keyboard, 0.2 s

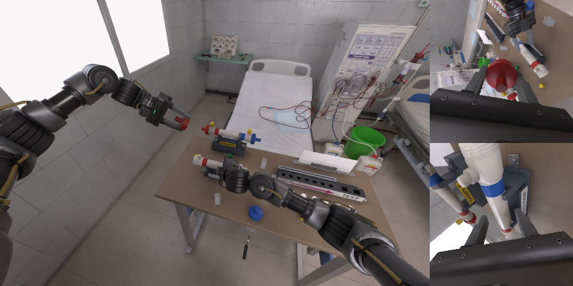R 35 587 492, -19 62 76, -21 73 -65, 54. L -118 356 522, 82 57 3, -57 82 -4, 55. Base. Camera 678, 0 66 75, 100 0 0

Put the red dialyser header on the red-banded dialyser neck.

R> a3 f12 w15 l1 L> x6
